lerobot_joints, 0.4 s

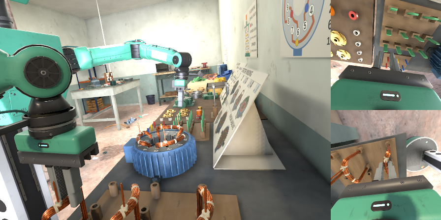R joints 94 65 -104 114 -90 82 -40, 503 -341 925, -6 0 -100, -100 1 6, 14. L joints 98 52 -111 93 100 -81 38, 594 339 923, -14 0 -99, -1 -100 1, 21. Torso joints 634. Base. Camera 749 -571 1122, -25 94 -23, 97 22 -13
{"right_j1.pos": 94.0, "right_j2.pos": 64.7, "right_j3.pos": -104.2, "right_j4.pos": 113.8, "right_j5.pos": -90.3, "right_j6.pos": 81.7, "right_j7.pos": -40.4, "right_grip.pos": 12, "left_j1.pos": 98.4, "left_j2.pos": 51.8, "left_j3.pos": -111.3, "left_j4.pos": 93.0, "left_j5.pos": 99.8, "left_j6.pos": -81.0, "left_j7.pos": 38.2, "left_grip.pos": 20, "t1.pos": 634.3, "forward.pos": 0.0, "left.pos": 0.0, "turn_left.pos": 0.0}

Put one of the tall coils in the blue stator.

{"right_j1.pos": 96.7, "right_j2.pos": 65.1, "right_j3.pos": -102.0, "right_j4.pos": 114.4, "right_j5.pos": -87.5, "right_j6.pos": 85.5, "right_j7.pos": -40.7, "right_grip.pos": 0, "left_j1.pos": 98.4, "left_j2.pos": 51.9, "left_j3.pos": -111.3, "left_j4.pos": 93.1, "left_j5.pos": 99.7, "left_j6.pos": -80.9, "left_j7.pos": 38.2, "left_grip.pos": 19, "t1.pos": 634.4, "forward.pos": 0.0, "left.pos": 0.0, "turn_left.pos": 0.0}
